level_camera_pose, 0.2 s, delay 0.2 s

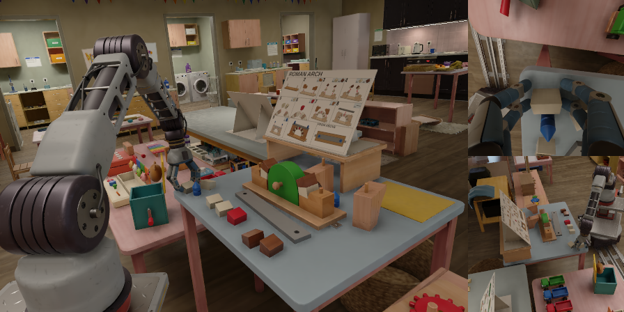R -222 452 1068, 10 99 -12, 77 1 64, 45, tips 18 -30 146, 18 31 147, -18 31 147, -18 -31 147. Base. Camera 472, -3 31 95, 100 9 0
R444613517510599488577501564045t500500500i500500500m500500500r500500500 B500500500

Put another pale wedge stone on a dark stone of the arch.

R444611517509599488577500564000t500521493i500468489m500468488r500532488
